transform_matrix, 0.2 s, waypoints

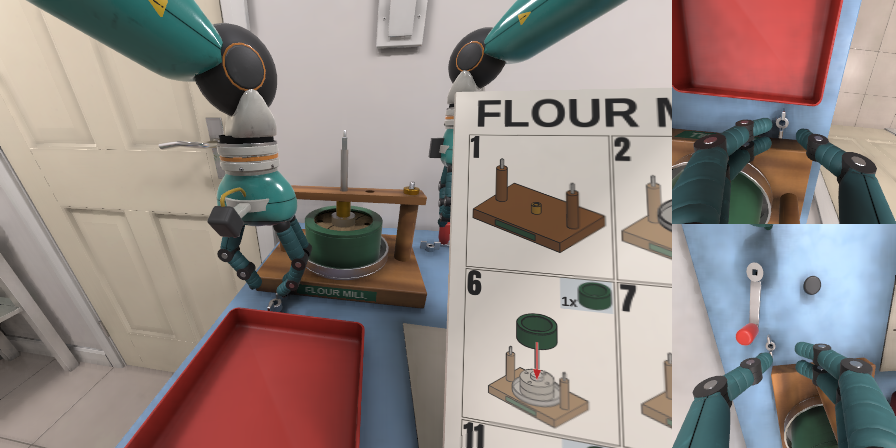R 520 -318 913, -1 -2 -100, -90 44 0, 24, tips 0 -21 146, 12 20 146, -12 20 147. L 459 3 873, 0 -1 -100, 34 94 -1, 26, tips 0 22 145, 12 -21 146, -12 -21 146. Base. Head -14 24. Camera 198 -23 1065, 88 -23 -41, -25 -97 0
right matrix: -0.437 -0.899 -0.007 0.520 -0.899 0.437 -0.023 -0.318 0.024 -0.004 -1.000 0.913; gripper: 0.024; thumb: 0.000 -0.021 0.146; index: 0.012 0.020 0.146; middle: -0.012 0.020 0.147
left matrix: -0.939 0.343 -0.001 0.459 0.343 0.939 -0.009 0.003 -0.002 -0.009 -1.000 0.873; gripper: 0.026; thumb: 0.000 0.022 0.145; index: 0.012 -0.021 0.146; middle: -0.012 -0.021 0.146
base: 0.000 0.000 0.000
head: -0.250 0.420

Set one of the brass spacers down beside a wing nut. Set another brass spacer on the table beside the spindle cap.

right matrix: -0.437 -0.900 -0.006 0.520 -0.899 0.437 -0.022 -0.318 0.022 -0.004 -1.000 0.911; thumb: 0.000 -0.021 0.145
left matrix: -0.939 0.343 -0.002 0.459 0.343 0.939 -0.009 0.003 -0.001 -0.009 -1.000 0.872; thumb: 0.000 0.023 0.146; index: 0.012 -0.022 0.146; middle: -0.012 -0.022 0.147
